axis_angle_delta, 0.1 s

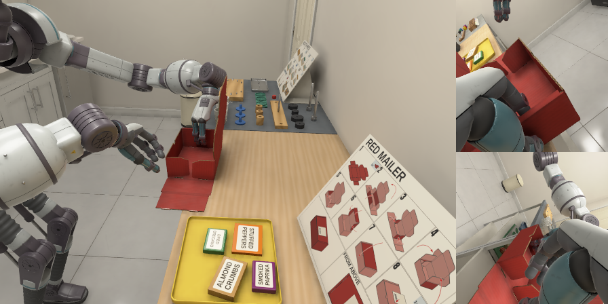R 615 -200 988, 54 23 -81, -16 97 17, 30, tips 22 33 153, 30 83 155, 6 83 155. L 709 136 899, 1 -1 -100, 13 99 -1, 3, tips 23 -45 153, 30 -70 154, 6 -68 154. Base. Camera 847 -1011 1460, -3 88 -47, 100 4 3

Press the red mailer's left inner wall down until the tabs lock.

right position: 0.0 0.0 0.0; gripper: 3.0; thumb: 0.0 0.0 0.0; index: 0.0 0.0 0.0
left position: 0.0 -0.1 0.0; rotation: 0.00 0.00 1.00 1.5; gripper: 0.0; thumb: 0.0 -0.1 0.0; index: 0.0 0.1 0.0; middle: 0.0 0.1 0.0
